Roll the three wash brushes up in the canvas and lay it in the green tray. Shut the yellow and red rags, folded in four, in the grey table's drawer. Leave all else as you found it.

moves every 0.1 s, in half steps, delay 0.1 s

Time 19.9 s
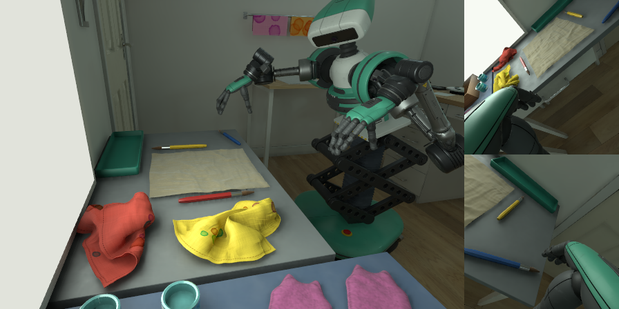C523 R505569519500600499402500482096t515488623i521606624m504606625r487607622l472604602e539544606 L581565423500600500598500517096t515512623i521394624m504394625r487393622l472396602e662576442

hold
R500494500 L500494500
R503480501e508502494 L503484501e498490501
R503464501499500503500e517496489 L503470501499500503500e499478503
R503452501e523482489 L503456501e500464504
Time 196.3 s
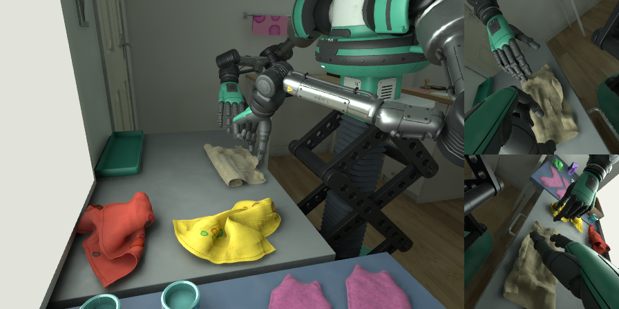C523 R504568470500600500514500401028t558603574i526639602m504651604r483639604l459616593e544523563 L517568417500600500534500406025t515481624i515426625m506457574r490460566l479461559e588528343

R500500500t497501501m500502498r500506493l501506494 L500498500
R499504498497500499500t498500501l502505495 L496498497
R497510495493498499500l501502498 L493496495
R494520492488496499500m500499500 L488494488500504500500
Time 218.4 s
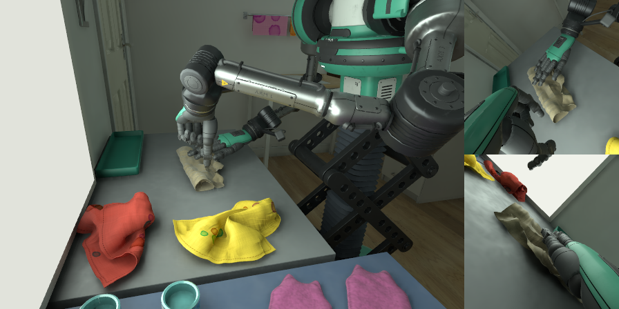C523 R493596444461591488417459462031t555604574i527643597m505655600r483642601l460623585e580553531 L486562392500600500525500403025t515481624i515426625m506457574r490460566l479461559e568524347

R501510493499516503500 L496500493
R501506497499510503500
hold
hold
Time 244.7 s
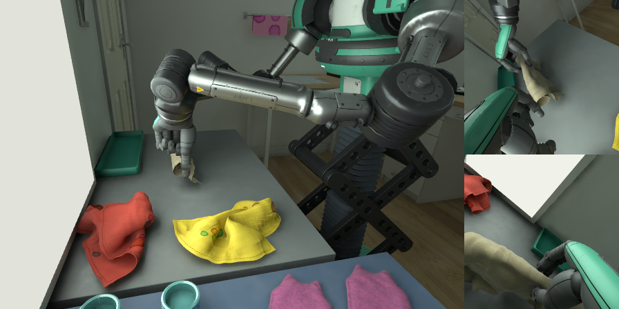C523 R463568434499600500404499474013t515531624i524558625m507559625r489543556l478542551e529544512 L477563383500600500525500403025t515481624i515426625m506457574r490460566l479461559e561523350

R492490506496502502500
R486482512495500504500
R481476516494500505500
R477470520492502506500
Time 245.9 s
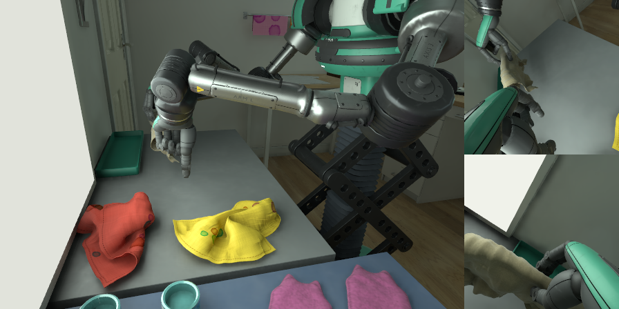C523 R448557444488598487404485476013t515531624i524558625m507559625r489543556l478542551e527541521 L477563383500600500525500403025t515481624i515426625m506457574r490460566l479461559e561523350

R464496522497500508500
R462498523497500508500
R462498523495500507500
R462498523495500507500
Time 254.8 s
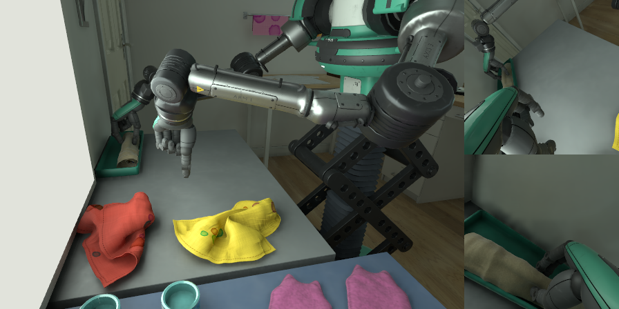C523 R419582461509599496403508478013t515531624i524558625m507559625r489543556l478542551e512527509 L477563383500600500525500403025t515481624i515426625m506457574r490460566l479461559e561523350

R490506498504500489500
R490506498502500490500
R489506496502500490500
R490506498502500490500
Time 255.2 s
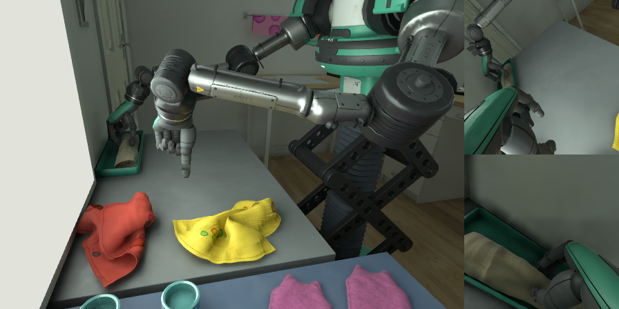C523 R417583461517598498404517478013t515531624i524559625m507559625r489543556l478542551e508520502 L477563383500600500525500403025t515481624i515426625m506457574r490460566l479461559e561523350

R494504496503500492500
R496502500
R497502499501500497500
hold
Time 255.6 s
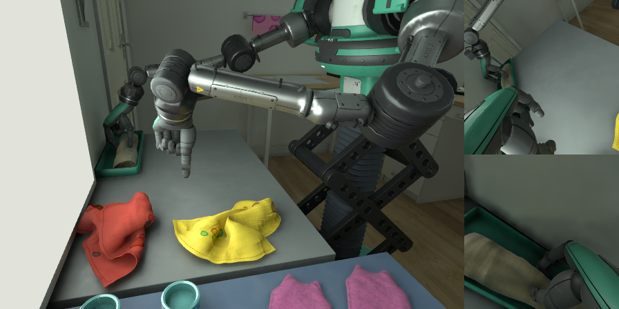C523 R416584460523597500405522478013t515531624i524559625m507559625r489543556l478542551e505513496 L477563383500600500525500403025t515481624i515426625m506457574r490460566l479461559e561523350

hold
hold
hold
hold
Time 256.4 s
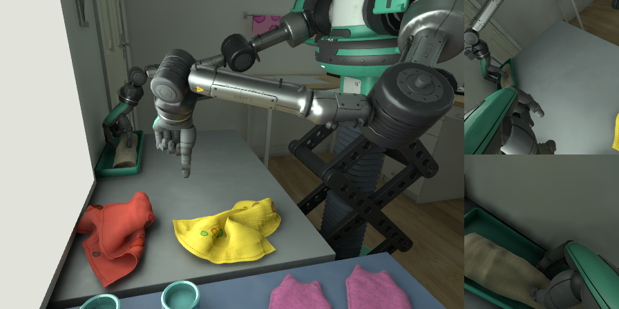C523 R415584460520598499404519478014t515531624i523560625m506560625r490542559l478540554e506516498 L477563383500600500525500403025t515481624i515426625m506457574r490460566l479461559e561523350

R497500499499500507500t500493500i500510500m500510500r500498506l500499503
R497500499499502507500t500497500i500503500m500503500l500500502
R498500501498500505500t500493500i500506500m500506500r500501503l500500502
R498500501498500505500t500498500i500501500m500501500
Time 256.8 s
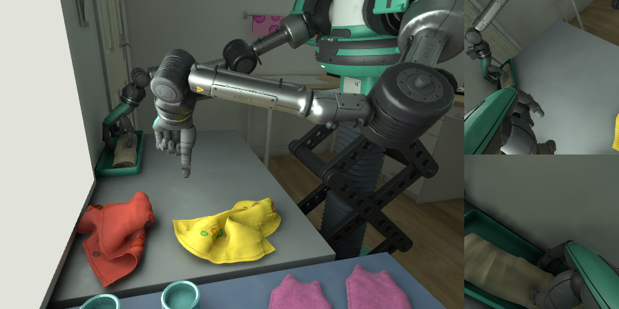C523 R415584460515599498404514478025t515527624i524567625m506567625r490540565l478540558e507519500 L477563383500600500525500403025t515481624i515426625m506457574r490460566l479461559e561523350

R497500499499500507500t500492500i500507500m500507500
R497500499499500507500l501500501
Rt500494500
Rt500496500l500499501
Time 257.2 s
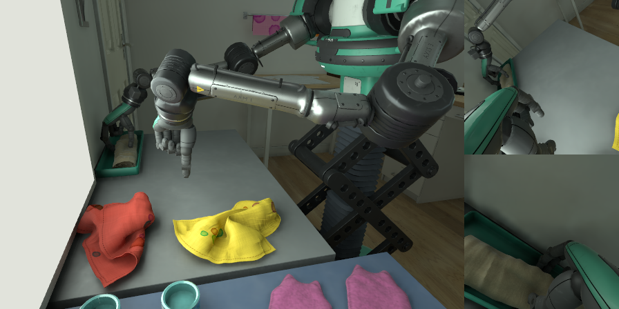C523 R414584460511599498403510478038t515520624i524573625m506573625r490540566l479540559e508521502 L477563383500600500525500403025t515481624i515426625m506457574r490460566l479461559e561523350

hold
Rm500502500
hold
hold
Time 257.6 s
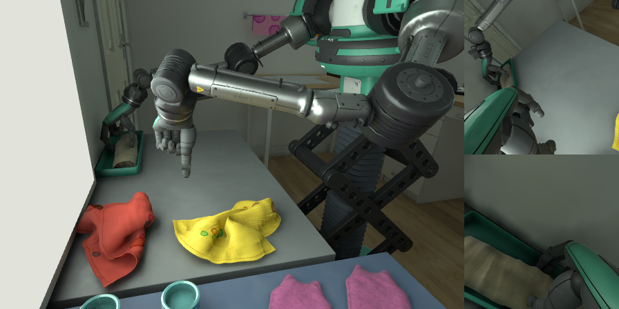C523 R414584460511599497403510478041t515518624i524574625m506573625r490540566l478539560e508521502 L477563383500600500525500403025t515481624i515426625m506457574r490460566l479461559e561523350

Rt501500500
Rt501501500m500502500
R500498500m500503501
R500488500499500503500
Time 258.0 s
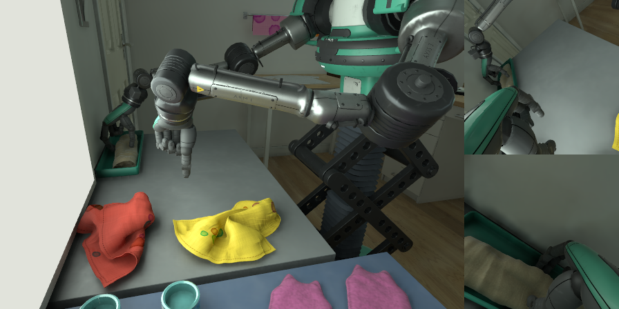C523 R414584460511599497403510478041t515518624i524574625m506574625r490540566l478539560e508521502 L477563383500600500525500403025t515481624i515426625m506457574r490460566l479461559e561523350

R503474501501500506500t500501500
R509456500503500510500m500499500
R519446497503500512500t500499500i500503500m500501499
R532446493502500508500
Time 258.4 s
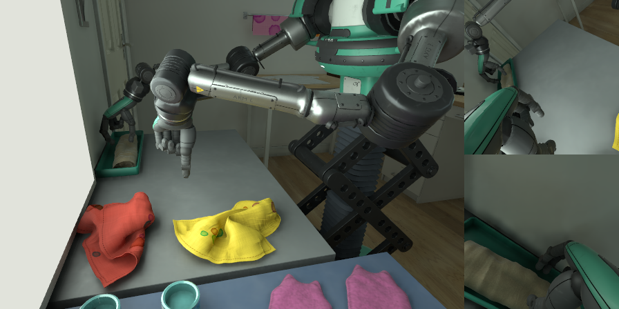C523 R415576460505600499403504478041t515519624i524574625m506575626r490540566l478539560e511525508 L477563383500600500525500403025t515481624i515426625m506457574r490460566l479461559e561523350

R544452490500500504500i500502500
R552458488501500502500
R556460488501500502500
R556460488501498502500e515514531
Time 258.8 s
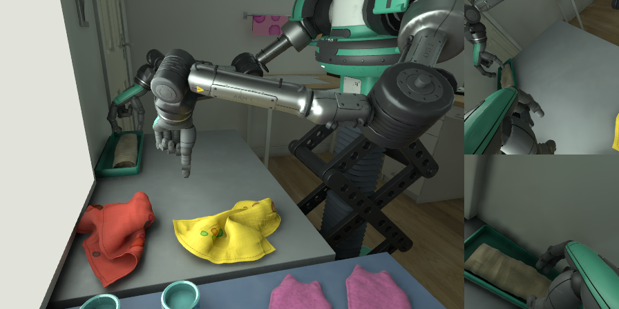C523 R426567457501600499402501478044t515518624i524576625m506577625r490540566l478539560e515531515 L477563383500600500525500403025t515481624i515426625m506457574r490460566l479461559e561523350

R556460488
R556462486500500500500
R548466488500500500500
R534476492
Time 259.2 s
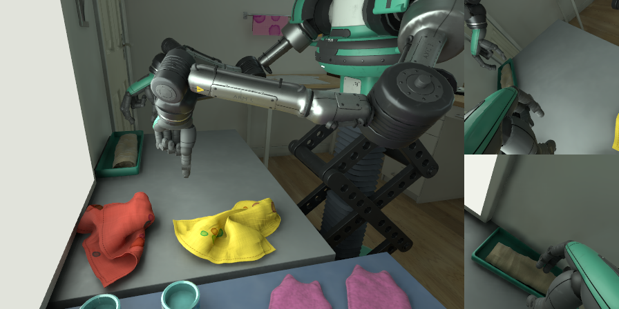C523 R436559455500600499402499478044t515518624i524576625m506577625r490540566l478539560e518533520 L477563383500600500525500403025t515481624i515426625m506457574r490460566l479461559e561523350

R522486496502500499500
hold
hold
hold
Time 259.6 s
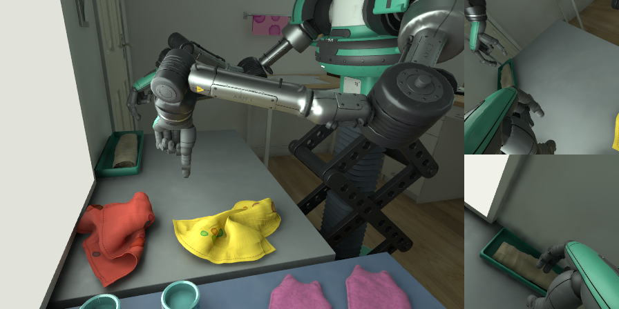C523 R439557454500600500402500478044t515518624i524576625m506577625r490540566l478539560e519533520 L477563383500600500525500403025t515481624i515426625m506457574r490460566l479461559e561523350

R505498496500496500500 L505498496500496500500t500502500i500498500
R513498489500490500500 L509496491500492500500
R525500483500480500500 L515494481500484500500
R533500477500472500500 L521492474500478500500
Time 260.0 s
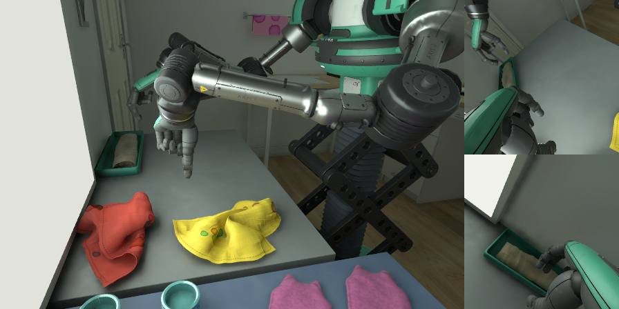C523 R442557452500600500404500471044t515518624i524576625m506577625r490540566l478539560e519534521 L479563381500600500530500405027t515483624i515424625m506457574r490460566l479461559e564523348

R538498473500470500500 L525490470500474500500
R541500471500468500500 L526488467500472500500
R543500470500466500500 L526488467500472500500
R541500471500466500500 L524490468500472500500
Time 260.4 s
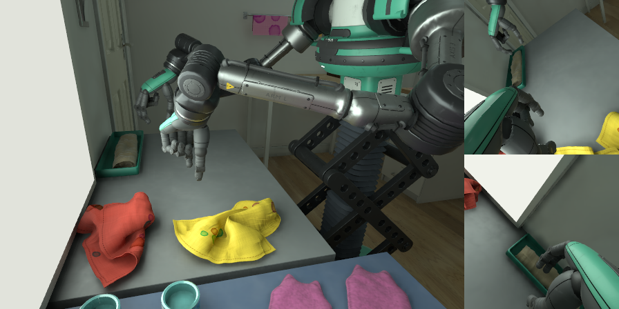C523 R450557446499600500414499450044t515518624i524576625m506577625r490540566l478539560e521535523 L484560375500600500548500413028t515483624i515424625m506457574r490460566l479461559e574522342

R540500472499468498500 L524490468500472500500
R541500471499468498500 L526490467500474500500
R541500471500468500500 L526490467500474500500
R541500471500466500500 L526490467500472500500
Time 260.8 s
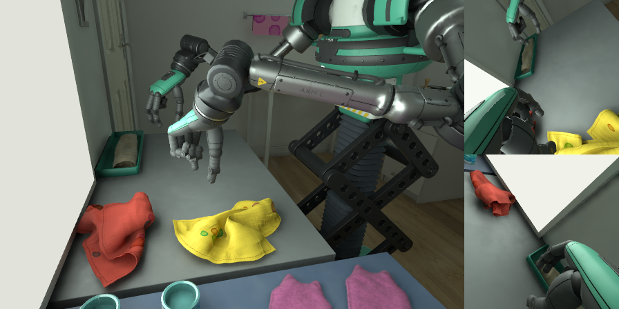C523 R459557440499600500428499431044t515518624i524576625m506577625r490540566l478539560e521535524 L489558368500600500565500424028t515483624i515424625m506457574r490460566l479461559e585518337

R541500471499466498500 L526488467500472500500
R541498471499468498500 L526490467500472500500
R541498471500468500500 L524490468500472500500
R541500471500466500500 L526490467500472500500
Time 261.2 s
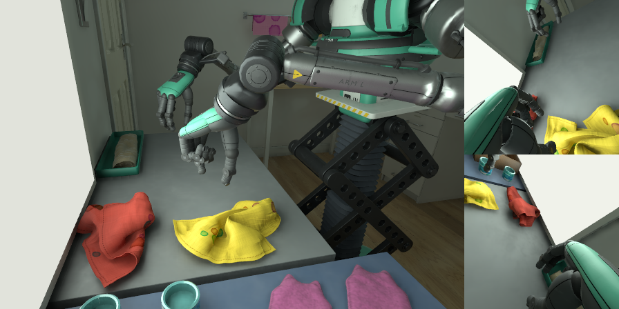C523 R467557434499600500446500416044t515518624i524576625m506577625r490540566l478539560e521535523 L494556361500600500579500439028t515483624i515424625m506457574r490460566l479461559e594512333

R541500471500466500500 L526490467500472500500
R540500472499468498500 L526490467500472500500
R541500471499468498500 L526490467500472500500
R541500471500468500500 L527488469500474500500
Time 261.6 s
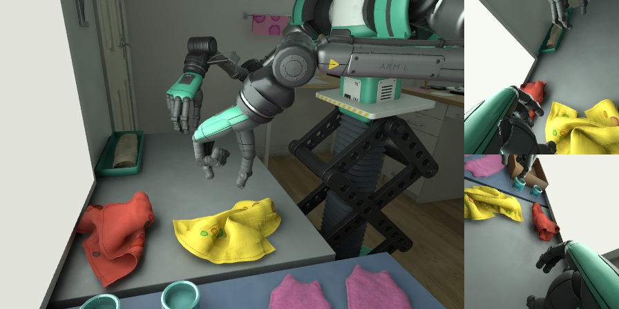C523 R476557428500600500468500405044t515518624i524576625m506577625r490540566l478539560e521535521 L500554354500600500590500456028t515483624i515424625m506457574r490460566l479461559e603501330

R540498472500468500500 L525488470500474500500
R537500475500470500500 L522490472500476500500
R527500482499478498500 L516492479500482500500
R518500487499486498500 L513496485501488497500
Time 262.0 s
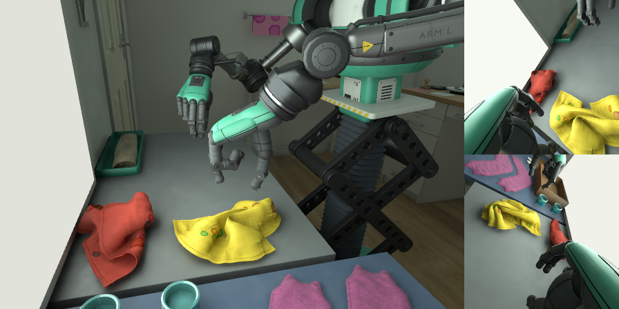C523 R484557422500600499489499401044t515518624i524576625m506577625r490540566l478539560e520535518 L505552348500600500596500472028t515483624i515424625m506457574r490460566l479461559e607481328

hold
R502500499500498500500 L504498498500498500500
R500498500
L500498500
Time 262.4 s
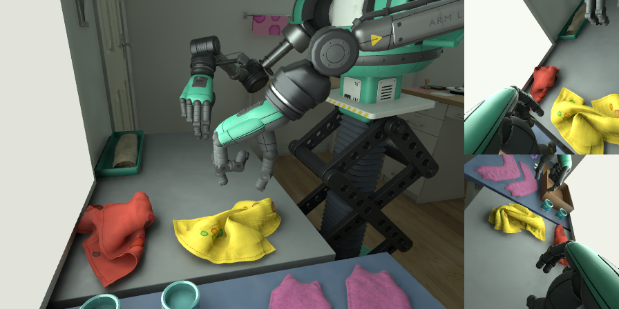C523 R484557421500600499491499400044t515518624i524576625m506577625r490540566l478539560e519535517 L505552348500600500597500474028t515483624i515424625m506457574r490460566l479461559e607477328

hold
hold
L500500500
Rt499497501i499504501m500495498
Rt499488502i497514502m499483489
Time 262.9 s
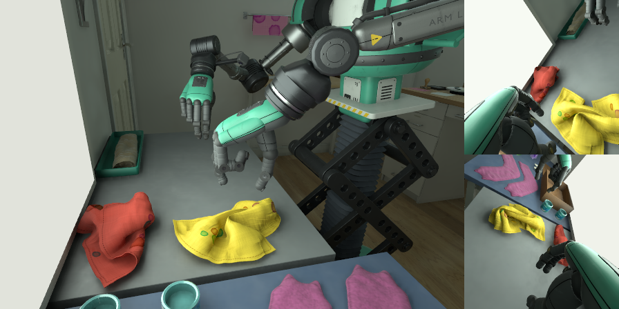C523 R484557421500600499491499400045t515517624i523577626m506576625r490540566l478539560e519535517 L505552348500600500597500474028t515483624i515424625m506457574r490460566l479461559e607477328

Rt500478500i495523500m499470471
Rt500475498i494524497m500474460
Rt500481497i494516496m501485462
Rt500490498m501496479
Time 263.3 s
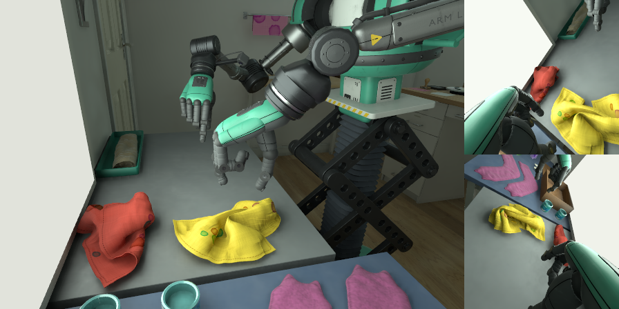C523 R484557421500600499491499400068t515491624i517603624m506545584r490540566l478539560e519535517 L505552348500600500597500474028t515483624i515424625m506457574r490460566l479461559e607477328

Rm500499491
Rm500499497
hold
Rm500500499
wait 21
Ri500498501 Lt500499500
R503500496500502500500t500506501i500487502 L496502502500504500500t500498500i500502500
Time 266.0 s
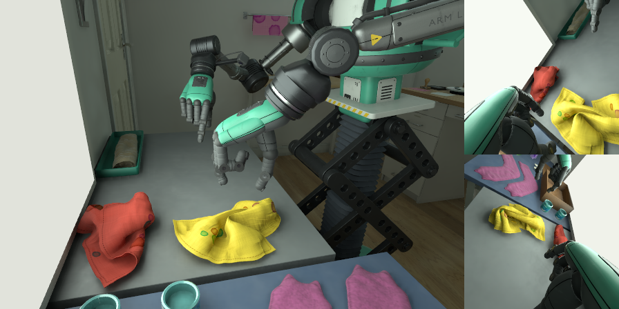C523 R484557421500600499491499400072t515488623i515606623m506544574r490540566l478539560e519535517 L505552348500600500597500474028t515483624i515424625m506457574r490460566l479461559e607477328

R506502490500504500500t500511501i500482502 L493504504500508500500t500493500i500506500m500500499r500500499l500500499
R512504479500508500500t500511501i500485501 L487508506500516500500t500499500i500501500m500499500r499500500l500500501
R515506471500510500500t500513500i500489500 L482508509500522500500t500494499i500506499m500500499r500500499l500500499e495600504
R516508465501512502500t500512500i500489500 L478512511500526500500t500502500i500498500m500500501r500500501l500500501e483604511
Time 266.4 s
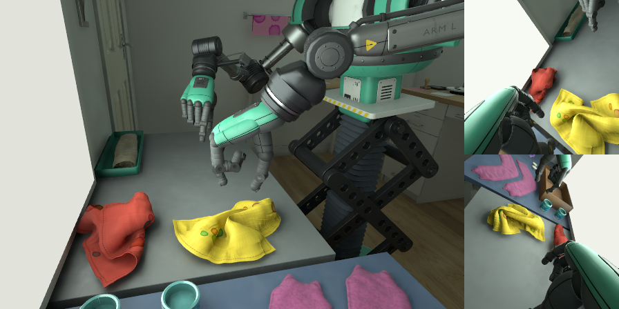C523 R486558418500600499486499401050t515500624i515587626m506544574r490540566l478539560e520536515 L503553349500600500593500464022t515479624i515427625m506456574r490460565l479461559e606492328

R518508464501514502500t500512500i500489500 L475512512500526500500
R518506464500514500500t500512500i500489500 L475512512500528500500t500503501
R518508464500514500500t500511500i500495500 L475512512500528500500
R518508464500514500500t501500500 L477512511500528500500
